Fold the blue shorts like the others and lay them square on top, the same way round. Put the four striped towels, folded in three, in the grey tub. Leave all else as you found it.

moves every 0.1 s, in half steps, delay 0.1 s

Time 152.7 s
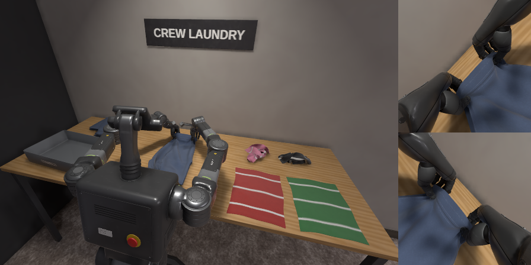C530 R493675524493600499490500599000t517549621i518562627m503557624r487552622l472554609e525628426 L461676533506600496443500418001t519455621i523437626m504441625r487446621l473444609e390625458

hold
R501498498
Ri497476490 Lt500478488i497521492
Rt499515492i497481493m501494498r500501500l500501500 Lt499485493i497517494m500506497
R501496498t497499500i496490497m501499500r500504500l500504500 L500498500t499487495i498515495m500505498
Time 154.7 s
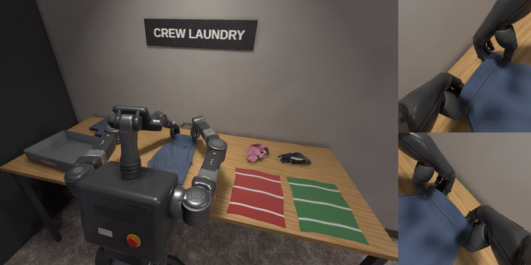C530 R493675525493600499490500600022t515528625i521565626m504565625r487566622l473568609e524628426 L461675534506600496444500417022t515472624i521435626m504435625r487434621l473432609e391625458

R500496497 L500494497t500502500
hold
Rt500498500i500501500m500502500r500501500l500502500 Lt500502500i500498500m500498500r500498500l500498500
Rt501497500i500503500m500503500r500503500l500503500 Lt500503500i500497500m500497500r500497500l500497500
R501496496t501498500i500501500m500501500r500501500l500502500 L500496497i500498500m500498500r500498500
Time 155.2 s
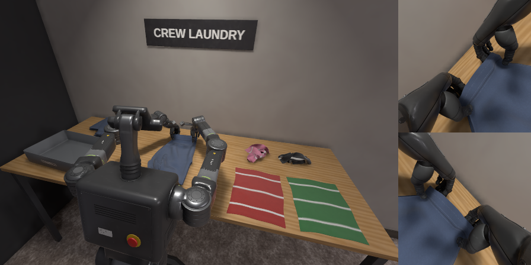C530 R493674525493600499490500600029t514525625i521568626m504569625r487569622l473571609e524628426 L461675534506600496444500417029t515475624i521431626m504431625r487431621l473429609e391625458

R501494496t500495500i500505500m500504500r500505500l500504500 Lt500505500i500496500m500496500r500496500l500496500
R500492497t500498500i500502500m500502500r500502500l500502500 L500494497t500502500i500498500m500498500r500498500l500498500
Rt500494500i500506500m500506500r500506500l500506500 L500492497t500505500i500495500m500495500r500495500l500495500
R501492496t500499500i500501500m500502500r500501500l500501500 L500490497t500502500i500498500m500498500r500498500l500498500
R504484493501502498500t500494500i500506500m500506500r500506500l500506500 L497484495502500501500t500506500i500494500m500494500r500494500l500494500
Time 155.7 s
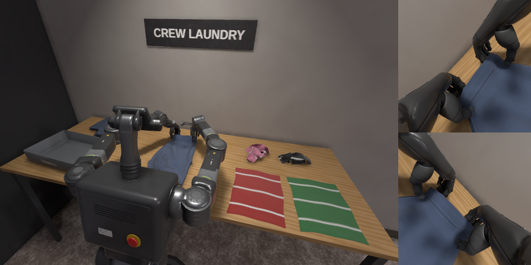C530 R493674526493600499490500600040t515520625i521574626m504574626r487575622l473577609e524628426 L461674534506600496444500417040t515480624i521426626m504425625r487425621l472423609e391625458

R504472490503502497500t500498500i500501500m500501500r500501500l500501500 L494472492504498501500t501502500i500499500m500499500r500498500l500498500
R507454482505504494500t500493500i500506500m500506500r500506500l500506500 L489452488509496502500t501507500i500494500m500494500r500494500l500494500
R513440476507506492500t500499500i500501500m500501500r500501500l500501500 L482436484510494504500t500502500i500499500m500499500r500499500l500498500
R515436471507506492500t500494500i500506500m500506500r500506500l500506500 L479432482509494505500t500507500i500493500m500494500r500494500l500495500e471456491
R516442466505506494500t500495500i500505500m500505500r500505500 L476438479507494504500l500495500
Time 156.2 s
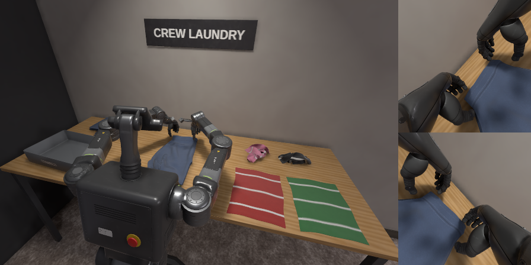C530 R495664522498600503494496600050t515515625i521579626m504579626r487580622l472582610e529623424 L458664532504600502446504416051t515486624i521420626m504420625r487420622l472418610e386619457

R516452463503506497500l500505500 L474450478503494503500
R516460461500506500500 L469460475499494502500
R515464455497506500500 L467464471497494500500
R516464448494506500500 L463464463497494500500
R516466439494506500500 L460464457496494502500
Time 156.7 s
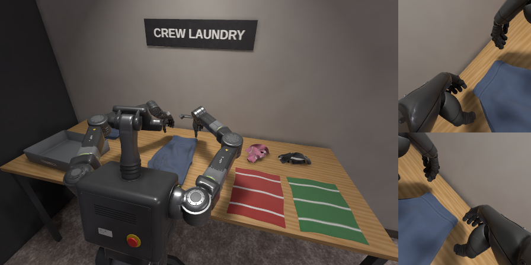C530 R500653512500600505499495600060t515510625i521584626m504584626r487584622l472587610e540615419 L450653526502600504451504413060t515491624i521415626m504416625r487416621l472413610e376611454

R514468432494506500500 L456466453495494503500
R515470425492506501500 L453468448493494505500e456478480
R516472421490506502500 L449470443492492503500e452478476
R515474415489504501500 L446474440490492505500e450480475
R516476408487504499500 L443476434489494506500
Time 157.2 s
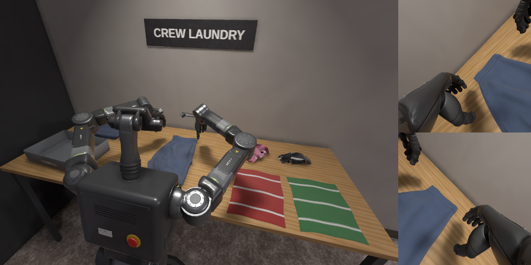C530 R503645494499600499505501600060t515510625i521584626m504584626r487584622l472587610e551610410 L438645513500600499457499410060t515491624i521415626m504416625r487416621l472413610e363606449

R516478403487506499500 L439480430488494505500
R516482400486506501500 L437484429486494507500
R514488408485506502500 L443488434486494507500
R512492420486504501500 L452492442488494505500
R510494437489504501500 L463496454489496504500e472496478
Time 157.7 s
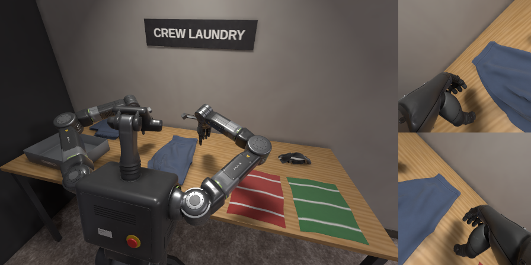C530 R507641469498599488510512599060t515510625i521584626m504584626r487584622l472587610e561607398 L422641496495599489462488408060t515491624i521415626m504416625r487416621l472413610e349604441

R508496454492502501500 L472496468492498503500
R504498474 L485496481
R501500490497500500500
hold
hold
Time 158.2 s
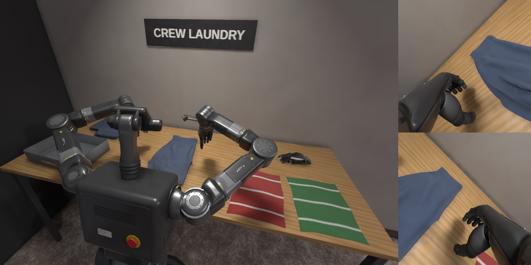C530 R508641461498599483511517598060t515510625i521584626m504584626r487584622l472587610e565606394 L417641490494599484464483408060t515491624i521415626m504416625r487416621l472413610e343604437

hold
B496500500
B485500500
B470500500
B457500501
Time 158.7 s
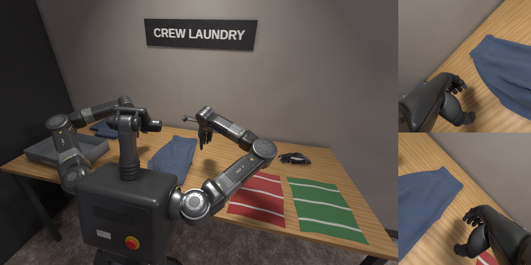C530 R508642460498598482511518598060t515510625i521584626m504584626r487584622l472587610e564606391 L417642488493598483464482409060t515491624i521415626m504416625r487416621l472413610e343604434

B448500501
B444500501
B445500500
B453500500
B465500500
